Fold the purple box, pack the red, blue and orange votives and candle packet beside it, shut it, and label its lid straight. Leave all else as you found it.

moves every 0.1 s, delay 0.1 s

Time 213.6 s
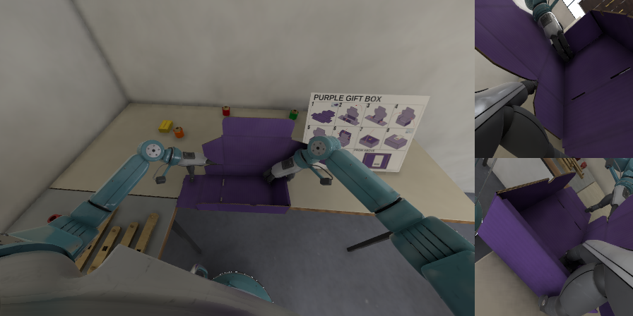C549 R543627336513598514401512504040t516534623i521585625m504592625e591576268 L468626345521598507408522468096t523515621i527357598m504346602e404592274 E517550

R500504500t501508498i500496500m500497500
R501503500499500501500t501509497i500495500
R501502501499500503500t501510497i500494500m500498500
R502501501500500503500t501511497i500493500m500498500
R501501500500500503500t501511497i499493500m500498500
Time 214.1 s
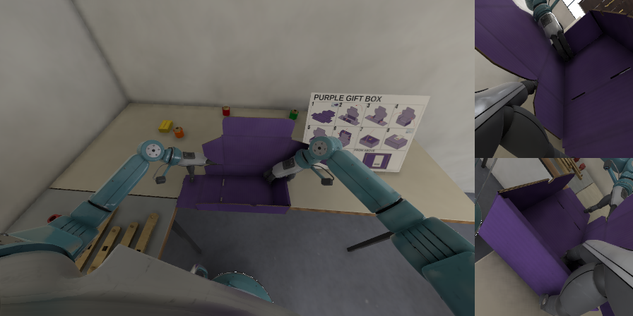C549 R543627335511599513401510504035t516536623i521584625m504589625e591576267 L468626345521598507408522468096t523515621i527357598m504346602e404592274 E517550

R501501500t501511497i499493500m500497500
Rt501512496i500491499m500496499
R500501501500499501500t501512496i500490499m500496499
R500501501500499502500t502513495i500488498m500496499
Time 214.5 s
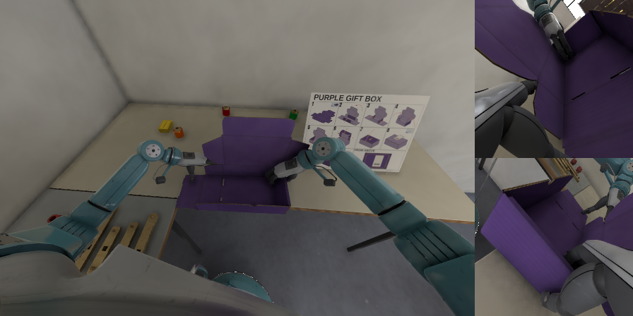C549 R544627335508599513400508505029t516540622i521582626m505586625e592576266 L468626345521597507408522469096t523516621i527357598m504346602e404592274 E517550

R500501501500500502500t502514495i500488499
hold
R499501500500500501500t501514495m500499500
R498501500500500502500i499488498m500498500
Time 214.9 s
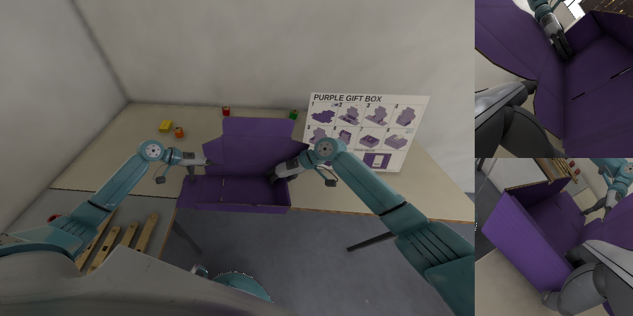C549 R544627335506599514400505504025t516541622i521581625m505582624e592577266 L468626345521597507408522469096t523516621i527357598m504346602e404592273 E517550

hold
hold
Ri500489499
Rt502515494
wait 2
R499502501t503517493i500487498m500498500
Rt503518492i500486498
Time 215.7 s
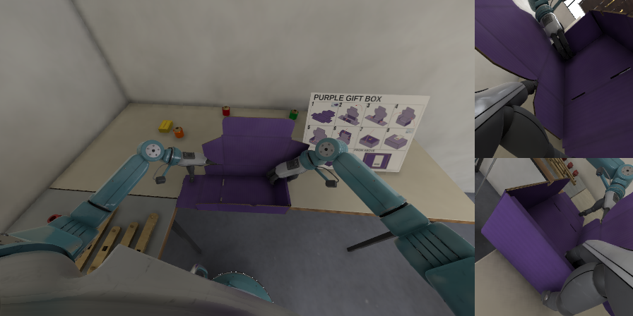C549 R544627335504599514400504505025t515541623i521580625m505581624e592577265 L468626345521597507408522469096t523516621i527357598m504346602e404592273 E517550

Rt503519492i500485498m500497500
R500502501499500499500t502518493
R500502501499500498500i499486498m500498500
R499502501500499497500t502516494
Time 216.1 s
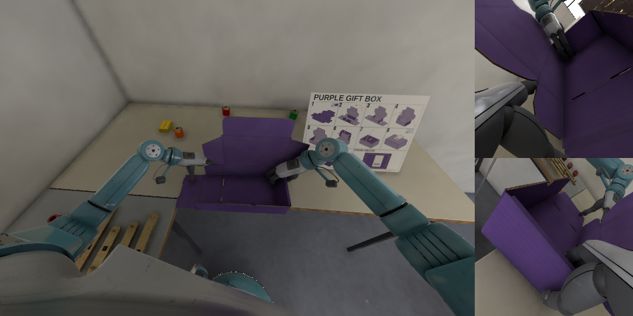C549 R544627335505599513400504505023t516542623i521580625m505580625e592577266 L468626345521597507408522469096t523516621i527357598m504346602e404592274 E517550

R497502501500499496500t502514495i499487499m500499500
R496503501499500495500t502513495i500489499
R495503501499500494500t501512495i500491499m499500500
R495504501500500494500t501511496i500493499m500502500
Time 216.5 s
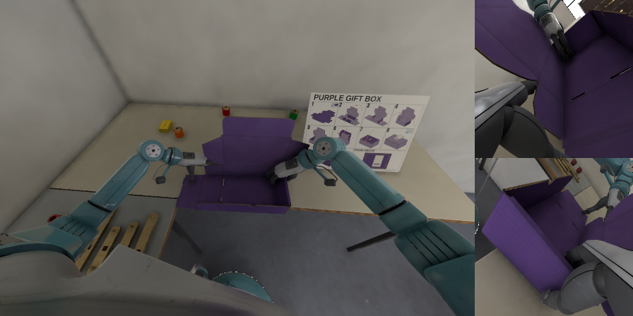C549 R544627335509599513400508504024t516541623i521579625m505580625e592576267 L468626345521597507408522469096t523516621i527357598m504346602e404592274 E517550

R494504501500500494500t501509496i500495499
R494504501499500495500t501509497i500496500m500502500
Ri500498500
Rt501514495i500497500
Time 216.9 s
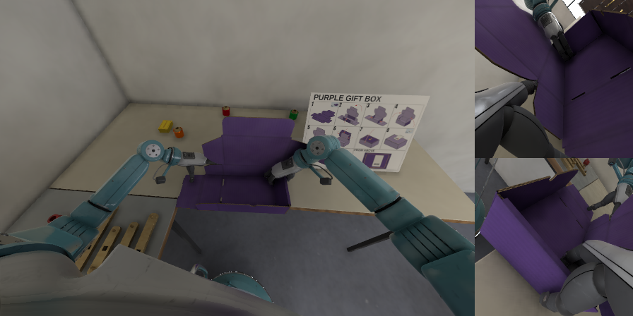C549 R543627335517598513401516505027t516537624i521577625m504582625e590575269 L468626345521597507408522468096t523516621i527357598m504346602e404592274 E517550

R497504501500499499500t501516494m500499500
Ri500496500
Rt501516494
Rt502520492i500493500m500498500
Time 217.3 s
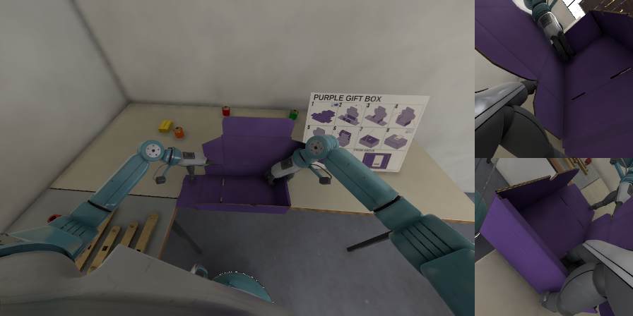C549 R543627336517598513401517504027t516538624i521578625m504581625e590575269 L468626345521597507408522468096t523516621i527357598m504346602e404592274 E517550

R498503500500500503500t502526488i500488498m500496499
R499502500500500506500t503527487
R500502501500500506500t503528487i500486498m500496499
R499501501500500505500t503527488
